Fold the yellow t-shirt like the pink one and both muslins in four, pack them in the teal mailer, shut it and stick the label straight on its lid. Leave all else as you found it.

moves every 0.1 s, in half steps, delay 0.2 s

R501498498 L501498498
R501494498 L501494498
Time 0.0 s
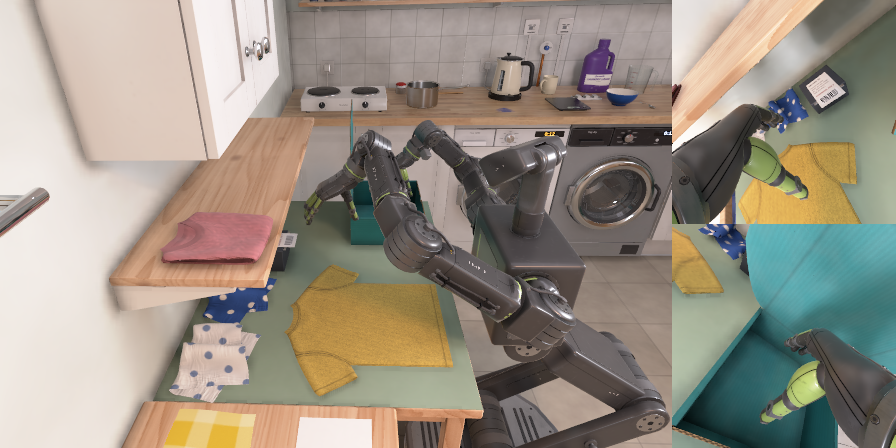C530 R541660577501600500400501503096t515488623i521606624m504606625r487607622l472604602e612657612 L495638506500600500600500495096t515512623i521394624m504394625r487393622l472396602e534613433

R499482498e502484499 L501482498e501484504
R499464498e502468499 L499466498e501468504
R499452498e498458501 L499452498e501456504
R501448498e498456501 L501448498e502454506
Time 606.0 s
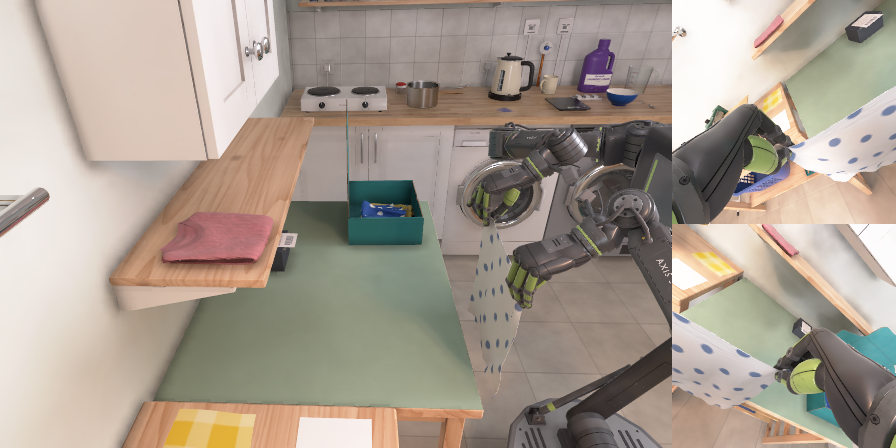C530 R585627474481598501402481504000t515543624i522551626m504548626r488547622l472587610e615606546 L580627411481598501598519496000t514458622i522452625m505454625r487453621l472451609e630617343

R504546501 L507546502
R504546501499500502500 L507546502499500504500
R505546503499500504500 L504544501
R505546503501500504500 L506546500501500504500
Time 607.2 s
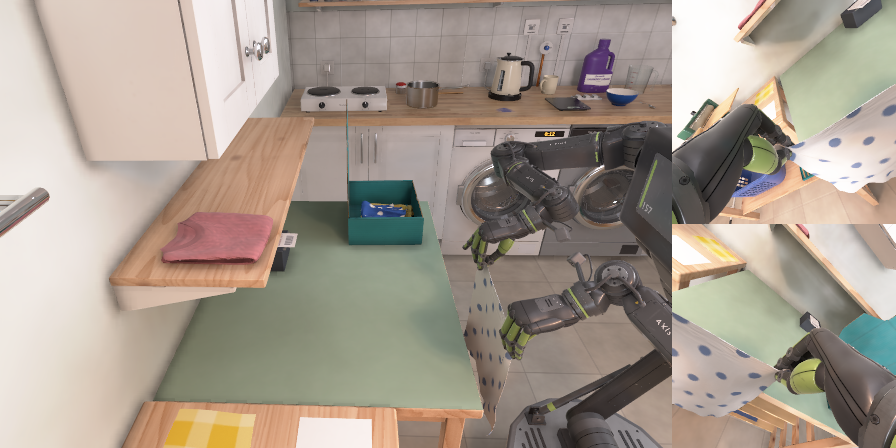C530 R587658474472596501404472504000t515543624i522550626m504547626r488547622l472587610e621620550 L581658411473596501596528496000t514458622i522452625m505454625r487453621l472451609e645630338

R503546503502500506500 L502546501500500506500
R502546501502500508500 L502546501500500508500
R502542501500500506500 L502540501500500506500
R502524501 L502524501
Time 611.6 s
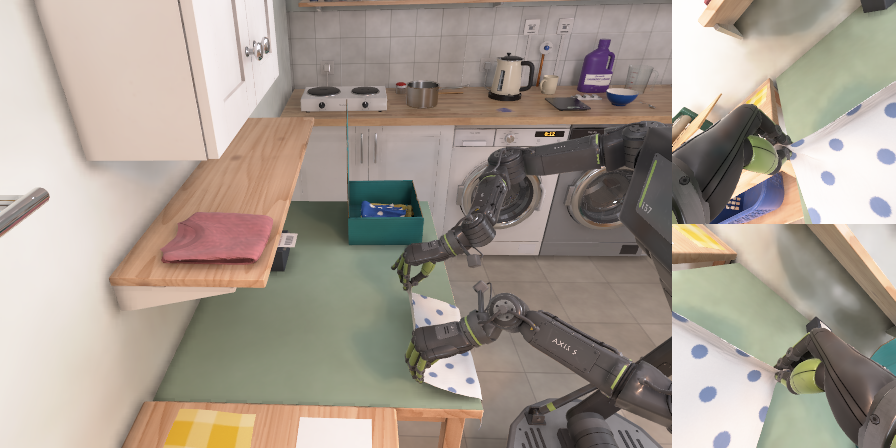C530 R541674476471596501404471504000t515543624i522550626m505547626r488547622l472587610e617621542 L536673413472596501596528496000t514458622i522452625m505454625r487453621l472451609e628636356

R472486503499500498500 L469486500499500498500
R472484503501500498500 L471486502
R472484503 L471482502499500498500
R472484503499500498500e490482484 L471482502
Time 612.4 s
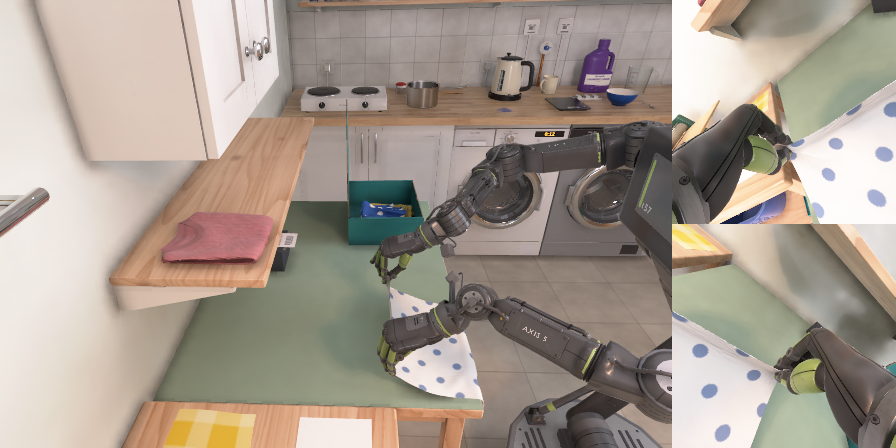C530 R528668476475597501403475504000t515543624i522550626m504548626r488547622l472587610e612616536 L522668413475597501597525496000t514458622i522452625m505454625r487453621l472451609e620632363

hold
hold
hold
hold
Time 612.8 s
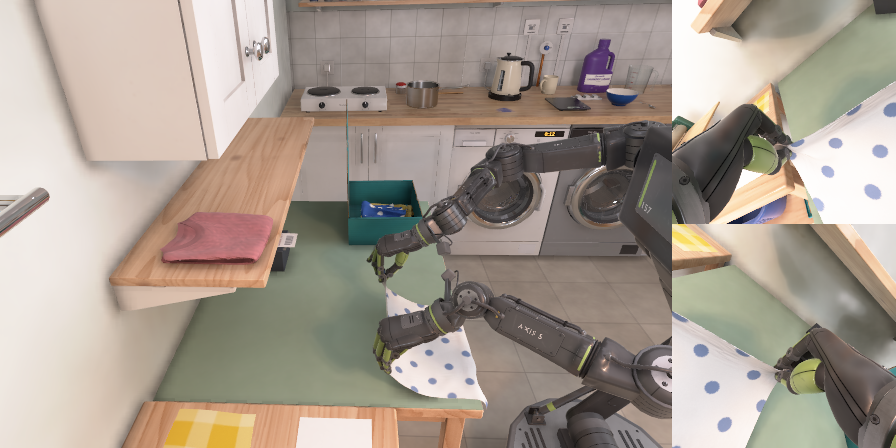C530 R526667476475597501403475504000t515543624i522550626m504548626r488547622l472587610e612615534 L521667413476597501597524496000t514458622i522452625m505454625r487453621l472451609e618631365

hold
hold
hold
hold
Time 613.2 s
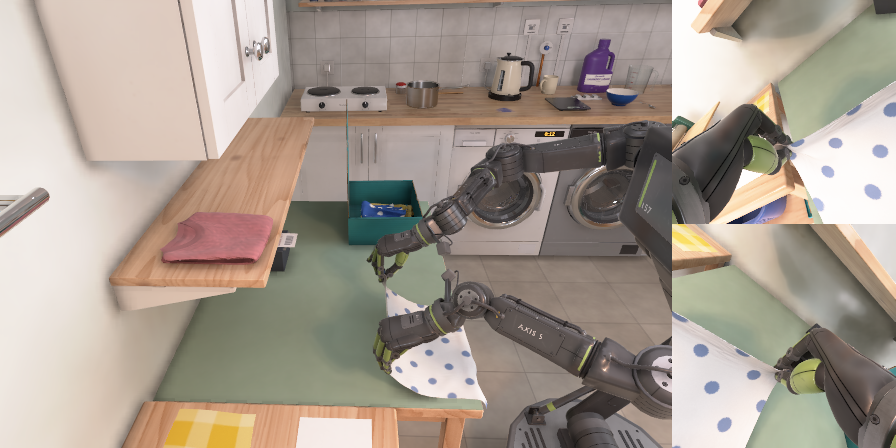C530 R526667476475597501403475504000t515543624i522550626m504548626r488547622l472587610e612615534 L521667413475597501597525496000t514458622i522452625m505454625r487453621l472451609e618631365

hold
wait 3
L500498500
R495496503 L492496500
R485496504 L484494502
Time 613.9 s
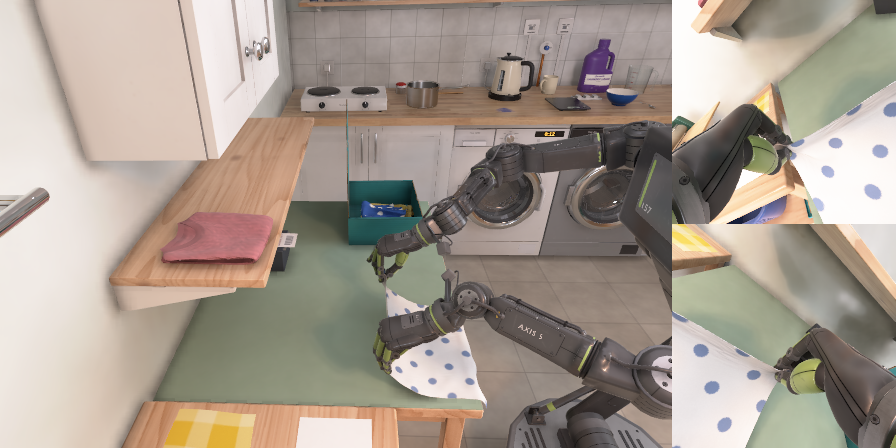C530 R526667476475597501403475504000t515543624i522550626m504548626r488547622l472587610e612615534 L521667413475597501597525496000t514458622i522452625m505454625r487453621l472451609e618631365

R480496503 L480494501
R480496503 L480496501
R480494503 L480494501
R480494503500500500500 L480492501498500501500
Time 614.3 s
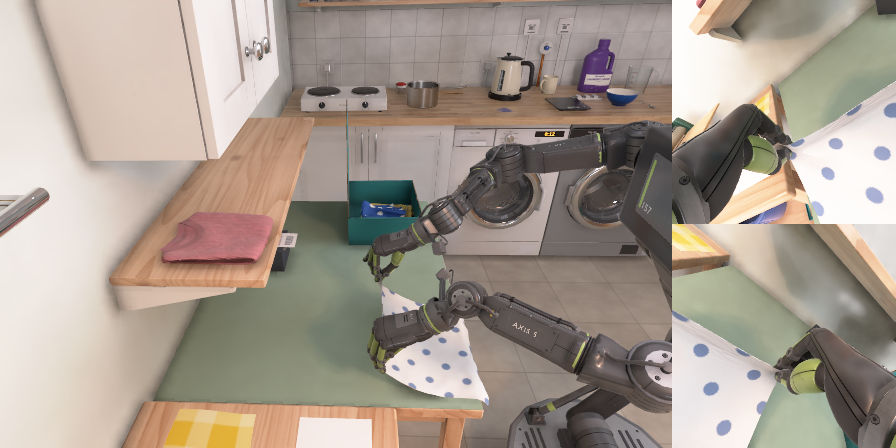C530 R523667476475597501403475504000t515543624i522550626m504548626r488547622l472587610e611615532 L518667413476597501597524496000t514458622i522452625m505454625r487453621l472451609e617630367

R482494501 L480494501
R482496503 L480494503
R480496503 L480494501
R482496503 L482494503
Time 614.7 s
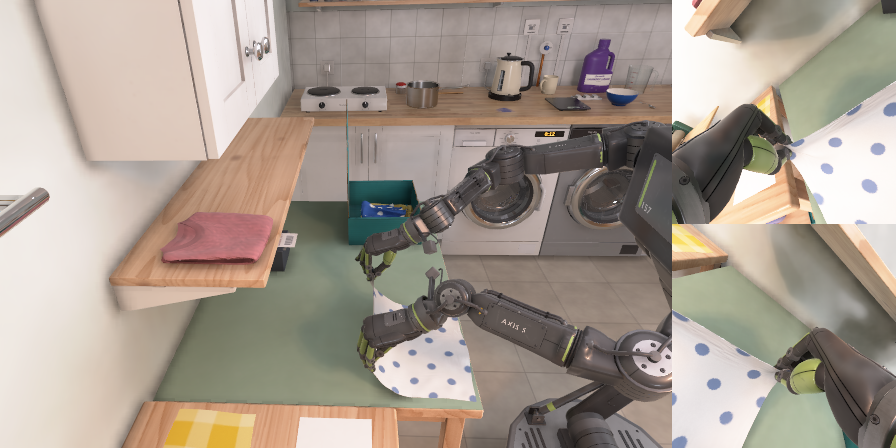C530 R518666476476597501403476504000t515543624i522550626m504548626r488547622l472587610e610615529 L513666414476597501597524496000t514458622i522452625m505454625r487453621l472451609e614628371

R490496501 L490496501
hold
hold
hold
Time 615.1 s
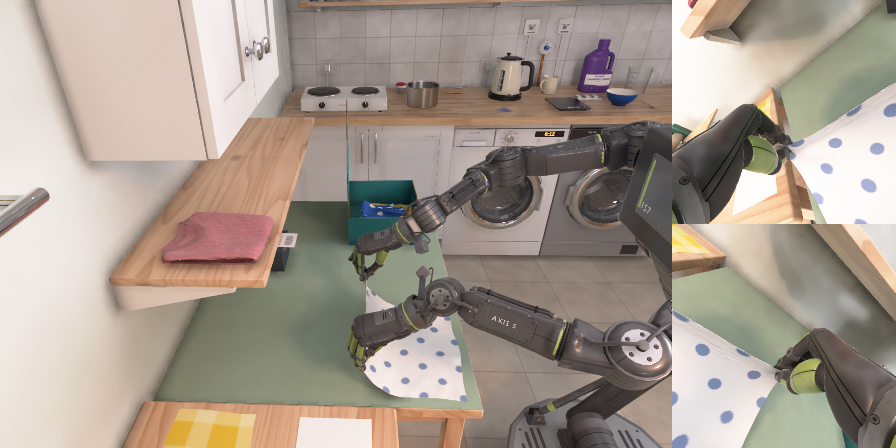C530 R514666476476597501403475504000t515543624i522550626m504548626r488547622l472587610e609614525 L508666414476597501597524496000t514458622i522452625m505454625r487453621l472451609e612627375

hold
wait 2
R505498503
hold
hold
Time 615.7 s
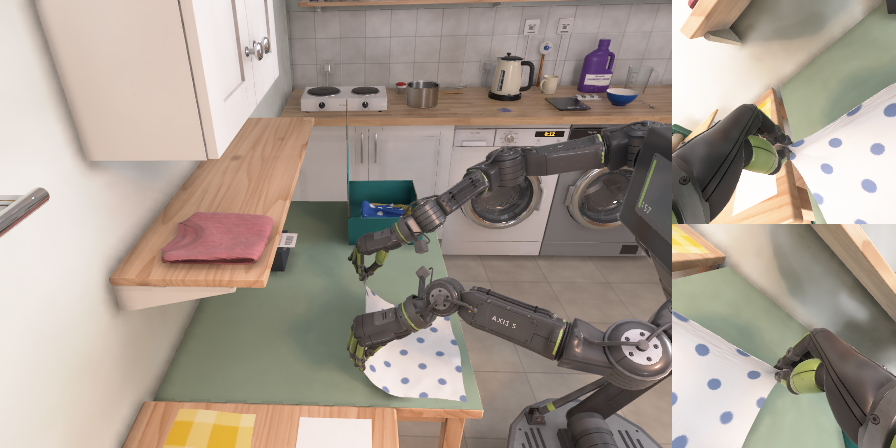C530 R514666476475597501403475504000t515543624i522550626m504548626r488547622l472587610e609614525 L508665414476597501597524496000t514458622i522452625m505454625r487453621l472451609e612627375

R502498501
hold
R511496501 L510496499
R525494500501498502500 L525494500501500504500e509502479
R533492499499498504500 L535492499502500506500
R537492498500500506500e508498529 L537490498501500504500
